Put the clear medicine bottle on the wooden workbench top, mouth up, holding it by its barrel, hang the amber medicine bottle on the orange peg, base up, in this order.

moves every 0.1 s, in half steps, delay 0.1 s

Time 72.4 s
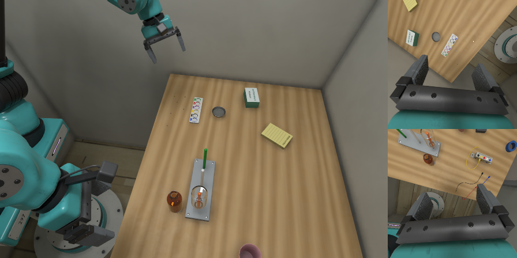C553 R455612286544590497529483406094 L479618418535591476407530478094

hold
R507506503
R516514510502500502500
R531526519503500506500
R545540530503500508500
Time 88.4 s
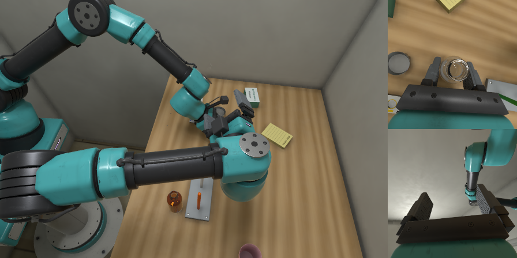C553 R518607350492505600434574491094 L527679384571571493491500400048

L500514498502500500500
hold
hold
L500504500500500500523
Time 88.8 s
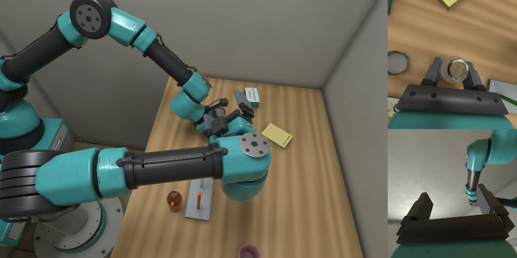C553 R518607350492505600434574491094 L527681384571570494491500400048

hold
hold
L500502502
hold
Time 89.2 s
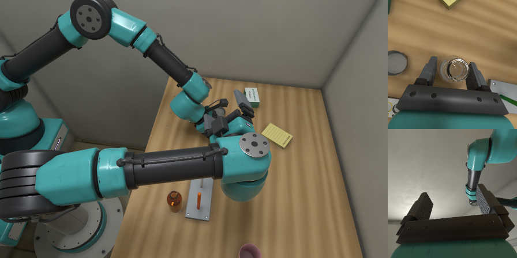C553 R518607350492505600434574491094 L527682384571570493491500400065

hold
hold
hold
L492488499500500500523
L482472501
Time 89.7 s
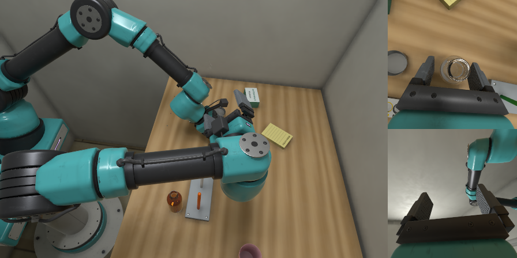C553 R518607350492505600434574491094 L527682384571570494491500400071

L470450503
L462434504
L454420503
L447416500
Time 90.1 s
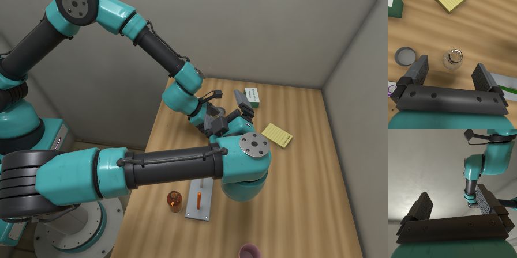C553 R518607350492505600434574491094 L519667385571570494491500400094

L443420486501502504500
L443434468501504508500
L446462439504506512500
L451492416504508516500
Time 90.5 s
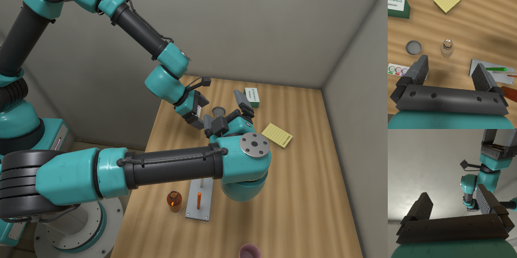C553 R518607350492505600434575491094 L506653378568573493488501401094

L455508404505508517500
L457508403505510517500
L457510401505512517500
L457510403503512518500
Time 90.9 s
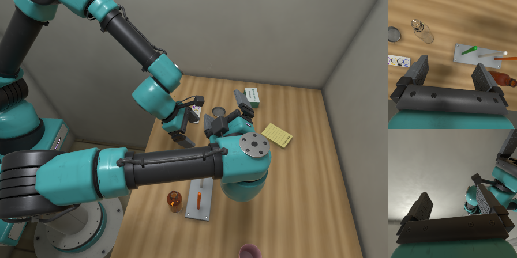C553 R518607350492505600434574491094 L498655360558581492482503402094

L457510403503512520500
L457508405503512520500
L457508405503514518500
L455508404503514518500
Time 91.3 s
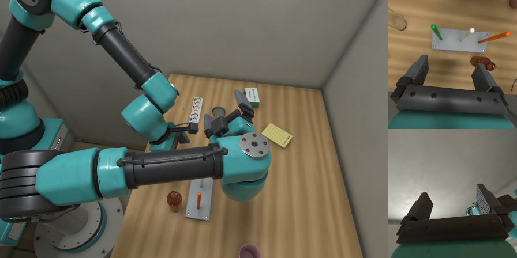C553 R518607350492505600434575491094 L486657336544589490471503404094

L458508409503512518500
L464506421500512516500
L475504443500510512500
L482504462499506508500
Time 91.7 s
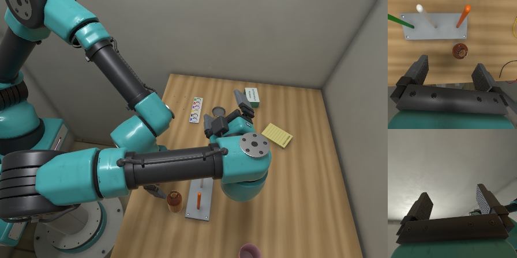C553 R518607350492505600434574491094 L478658320532594488463501407094

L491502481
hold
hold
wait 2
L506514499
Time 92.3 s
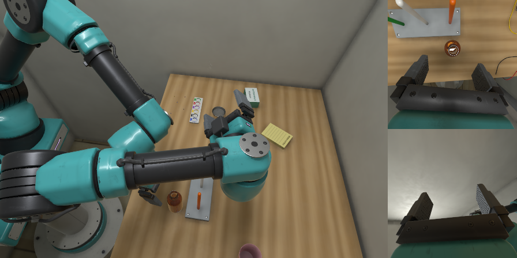C553 R518607350492505600434574491094 L477659317531594487462500407094

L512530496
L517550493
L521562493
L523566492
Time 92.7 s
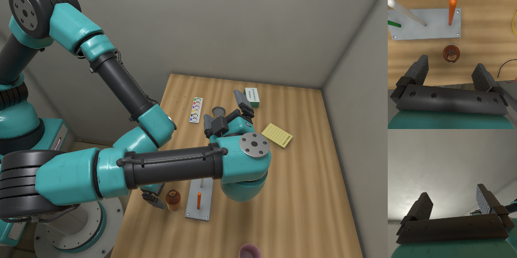C553 R518607350492505600434575491094 L479665316531594487462500407094

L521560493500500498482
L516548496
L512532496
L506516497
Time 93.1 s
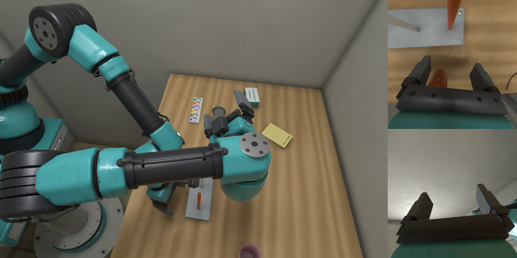C553 R518607350492505600434574491094 L484678315531594487462500407080

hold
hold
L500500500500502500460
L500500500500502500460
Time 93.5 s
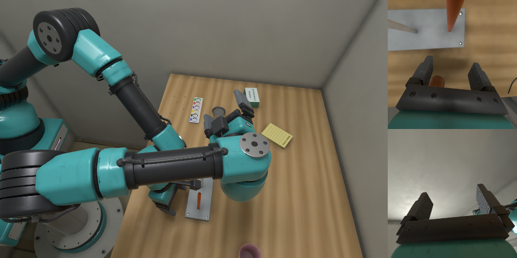C553 R518607350492505600434574491094 L485680314531594487462500407076

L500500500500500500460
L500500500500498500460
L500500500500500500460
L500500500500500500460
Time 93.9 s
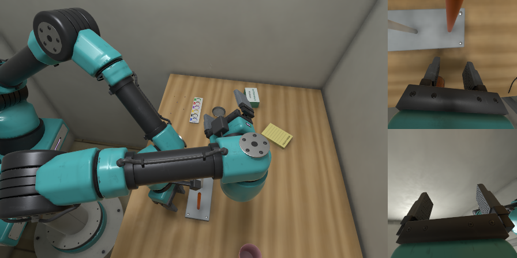C553 R518607350492505600434574491094 L485680315531594487462500408045

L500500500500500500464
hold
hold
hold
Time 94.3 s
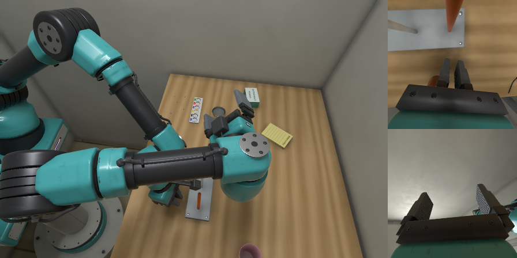C553 R518607350492505600434574491094 L485680314531594487462500408009

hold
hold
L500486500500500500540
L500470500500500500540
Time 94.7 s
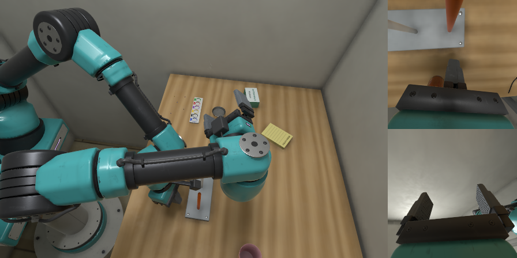C553 R518607350492505600434574491094 L485680314531594487462500408000

L500446500500500500540
L498428500500500500540
L487418510500500500540
L473424522500500500540
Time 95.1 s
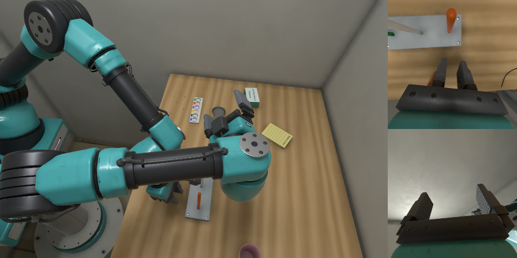C553 R518607350492505600434574491094 L484669314531594487462500408029

L450452542500500500540
L432484555500500502540
L430500557500502502538
L437504552
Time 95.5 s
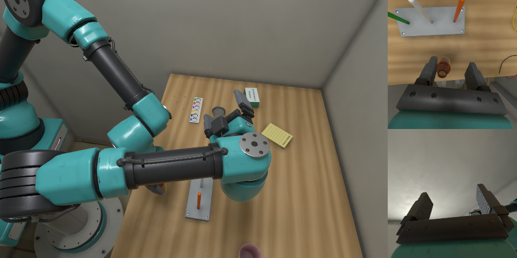C553 R518607350492505600434574491094 L473658324531594487462500408070

L453504540
L469502525
L486502512
hold
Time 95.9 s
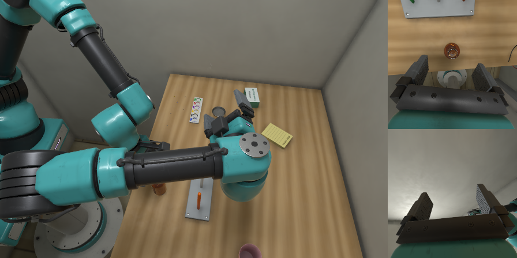C553 R518607350492505600434574491094 L464659332531594487461500408094

L500500500
hold
hold
L504514497
L509530495
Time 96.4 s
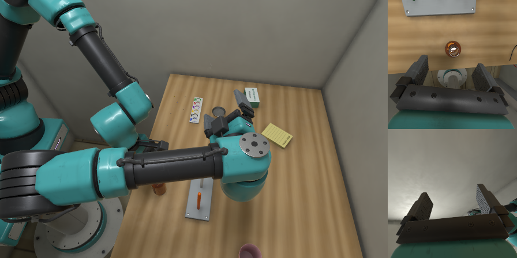C553 R518607350492505600434574491094 L464659332531594487461500408094

L517550491
L521564491
L523568490
L519560493500500500482
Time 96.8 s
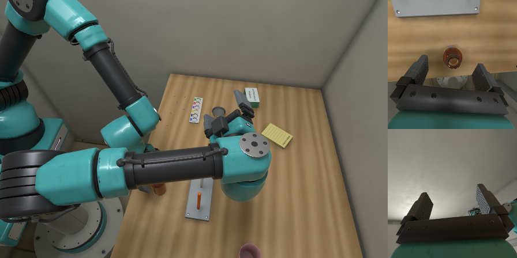C553 R518607350492505600434574491094 L467671330531594487461500408094

L515546494
L512532496
L506516497
hold
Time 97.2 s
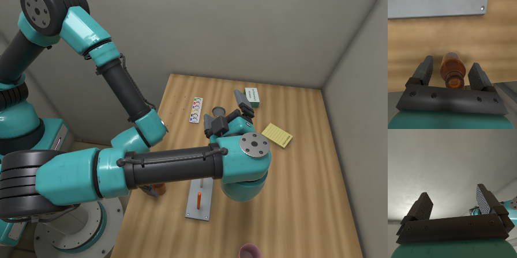C553 R518607350492505600434574491094 L470680329530594487461500408076

hold
L500500500500500500460
L500500500500500500460
L500500500500500500460
L500500500500500500460
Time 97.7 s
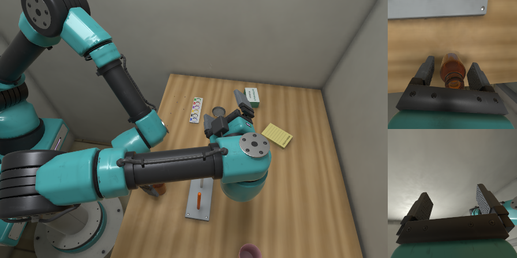C553 R518607350492505600434574491094 L470680329531594487461500408062

L500500500500500500460
L500500500500500500460
L500500500500500500490
L500500500500500500490
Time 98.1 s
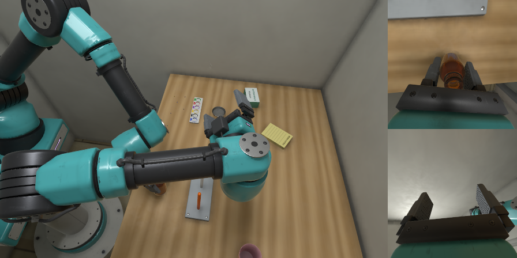C553 R518607350492505600434574491094 L470680329531594487461500408047

L500500500500500500490
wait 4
R492508489496498501500 L500484500
R484516474494496499500 L500464500
R473524456491492497500 L500438500498500498500
R465532445488490498500 L500420502495498497500
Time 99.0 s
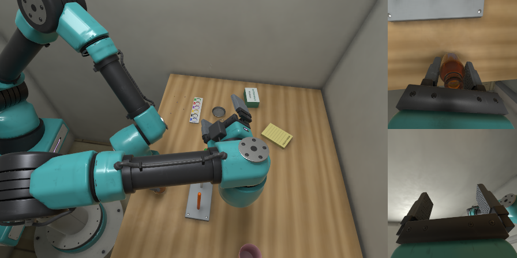C553 R515610345489509599435574486094 L471672329531594486461500408047

R460536439485488496500 L505422503484498490500
R460536437487486496500 L509436505474498486500
R460536439487486496500 L511456506469496482500
R460538439487486496500 L509466505469496481500
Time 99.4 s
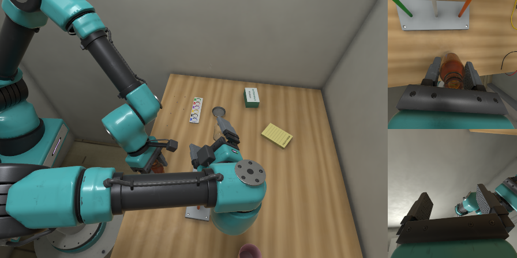C553 R507617333481517597438574475094 L472659330538589474462490408047

R460536437490486498500 L511472506467496481500
R463536441490486498500 L511472506467496481500
R470528452491490497500 L511474506467496483500
R479518469496492499500 L509472507467496483500
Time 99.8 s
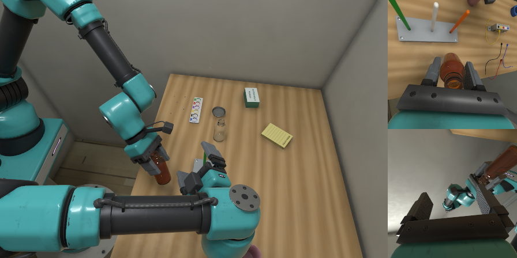C553 R498625319472526592443573462094 L474652331552571454463470412047

R489510483 L509472509467496483500
L509470507467496481500
L509470509467496481500
L509470509467496483500
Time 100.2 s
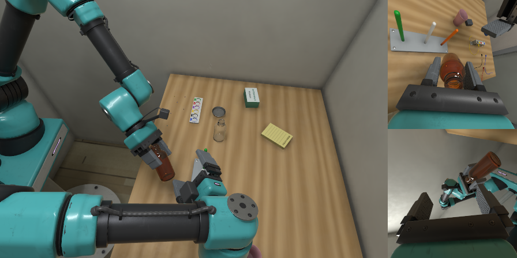C553 R496626317470527592444573461094 L476646333562550440460454421047

L509470509467496483500
L509470509467496481500
L509472509467496481500
L509470509467496481500
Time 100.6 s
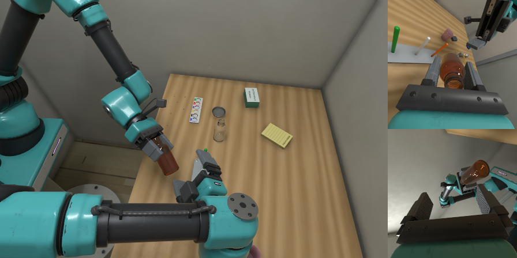C553 R496626317470527592444573461094 L478639334569525432455441433047

L508470511469498481500
L508470511469498481500
L507470509467498481500
L508472511469498481500
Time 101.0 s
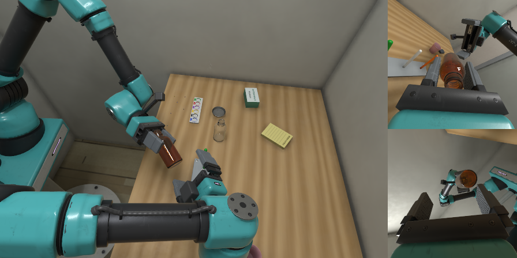C553 R497626317470527592444573461094 L480632337572498431448433447047

L508474511471498480500
L505476509473500482500
L503482506479500485500
L503488504486500490500
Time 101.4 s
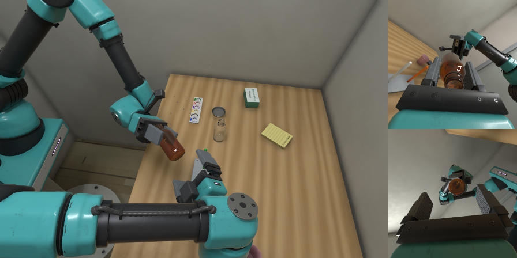C553 R497626317470527592444573461094 L481628338571478433440431459047

hold
hold
L500500500
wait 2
R492502513
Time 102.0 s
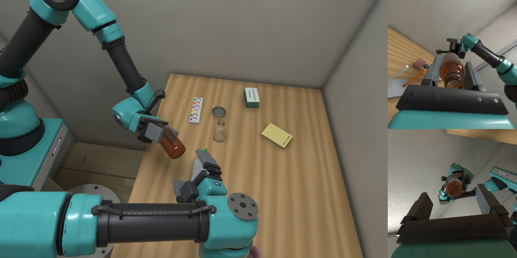C553 R497626317470527592444573461094 L481627339570473434438431462047

R482504527
R470504545498500502500
R462504558
R459502563500500500500
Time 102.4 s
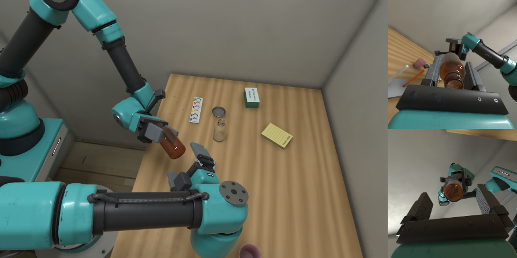C553 R491627327470527592443572460094 L481627339570473434438431462047

R462502554500500500482
R472502543
R480500529
R488500516
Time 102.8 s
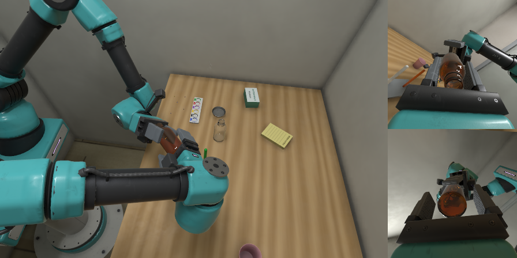C553 R484628337470527592443572460076 L481627339570473434438431462047

R497500505
hold
R500500500500500500460
R500500500500500500460
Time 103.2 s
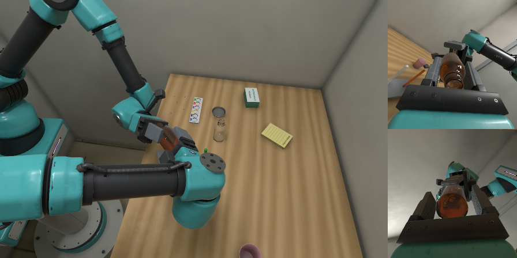C553 R484628337470527592443572460076 L481627339570473434438431462047

R500500500500500500460
R500500498500500500460
R500500500500500500460
R500500500500500500460
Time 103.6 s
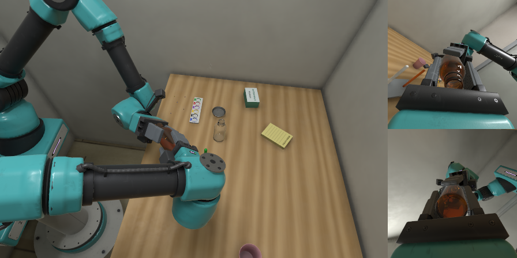C553 R484628337470527592443572460047 L481627339570473434438431462047

R500500500500500500490
R500500500500500500490
R500500500500500500490
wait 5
L500500500500500498523
hold
L500500500500500500500
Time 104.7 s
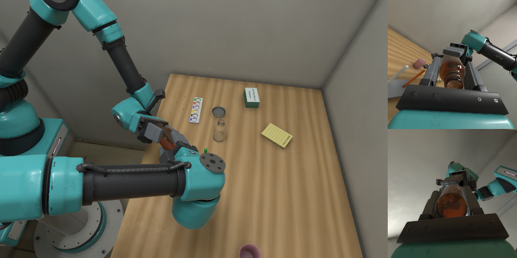C553 R484628337470527592443572460047 L481627339570472434438432462060

hold
hold
hold
R505498493 L497500507500500500524
R515498479 L489500518
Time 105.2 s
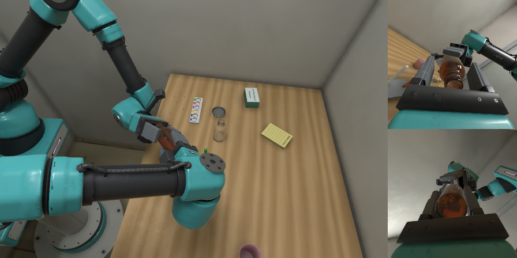C553 R484628337470527592443572460047 L481627339570473434438431462071

R525500464 L477500534
R535500448496500499500 L463502552
R533500452485502496500 L457502563
R522502472472504492500 L455502566
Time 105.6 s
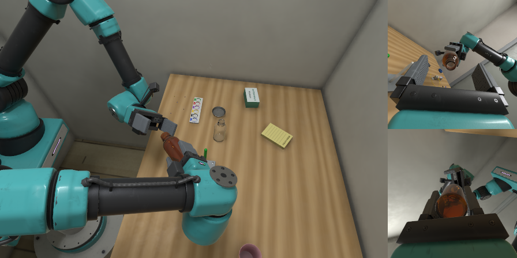C553 R490628327471532590444571457047 L474627350570473434438431462094

R512504488466504489500 L460502557
R509504491464504489500 L472502541
R509504491464504489500 L486500524
R509504493464504487500 L493500509
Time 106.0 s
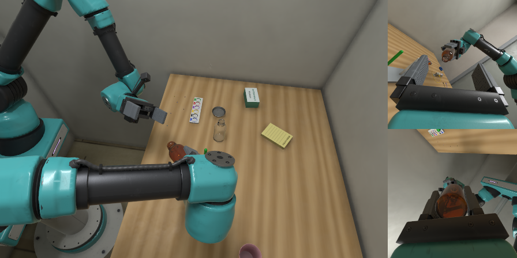C553 R493629324477556580447561441047 L468627359570473434438431462094

R509504491463502485500 L498500502
R508502489463502485500
R510502488463502485500
R510502488465502483500
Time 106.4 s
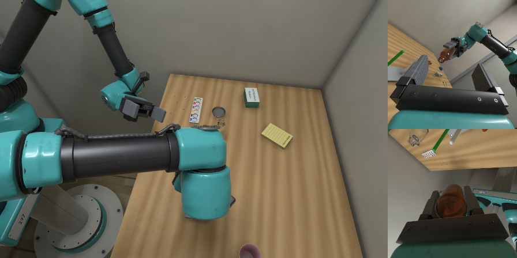C553 R495630322485577561452548427047 L468627360570473434438431462094

R510500488465502481500
R511500490467500481500
R511502490467498481500
R510500488467498481500
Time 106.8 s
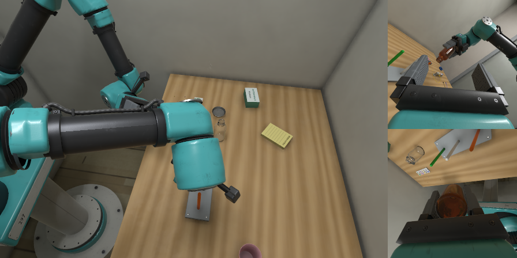C553 R497630319497592540458535416047 L468627360570473434438431462094

R512498486468498479500
R512500488468496479500
R512500488468492477500
R512498488470490476500
